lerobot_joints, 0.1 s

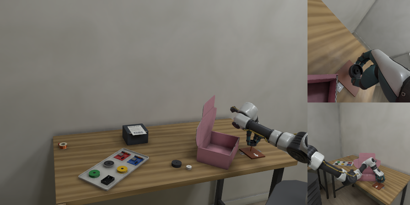R joints 24 43 68 2 -97 91, 395 -655 864, 1 0 -100, -33 -94 0, 41, tips 15 18 124, 24 74 125, 6 74 126, -10 43 56, -22 42 51. Torso joints 342. Base. Camera 53 755 1510, 54 -78 -32, -81 -59 4
{"j1.pos": 24.3, "j2.pos": 42.6, "j3.pos": 68.4, "j4.pos": 1.6, "j5.pos": -96.9, "j6.pos": 90.6, "grip.pos": 43, "thumb_x.pos": 15.3, "thumb_y.pos": 18.1, "thumb_z.pos": 124.4, "index_x.pos": 23.8, "index_y.pos": 73.9, "index_z.pos": 125.3, "middle_x.pos": 6.2, "middle_y.pos": 74.0, "middle_z.pos": 125.5, "ring_x.pos": -10.5, "ring_y.pos": 43.2, "ring_z.pos": 56.3, "little_x.pos": -22.0, "little_y.pos": 41.5, "little_z.pos": 51.1, "t1.pos": 342.2, "forward.pos": 0.0, "left.pos": 0.0, "turn_left.pos": 0.0}

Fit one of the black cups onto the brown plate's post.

{"j1.pos": 24.5, "j2.pos": 42.2, "j3.pos": 67.5, "j4.pos": 1.1, "j5.pos": -96.2, "j6.pos": 90.7, "grip.pos": 27, "thumb_x.pos": 16.4, "thumb_y.pos": 36.0, "thumb_z.pos": 121.2, "index_x.pos": 22.8, "index_y.pos": 65.8, "index_z.pos": 124.3, "middle_x.pos": 6.1, "middle_y.pos": 64.7, "middle_z.pos": 123.2, "ring_x.pos": -10.2, "ring_y.pos": 42.6, "ring_z.pos": 56.1, "little_x.pos": -21.5, "little_y.pos": 41.2, "little_z.pos": 51.3, "t1.pos": 342.2, "forward.pos": 0.0, "left.pos": 0.0, "turn_left.pos": 0.0}
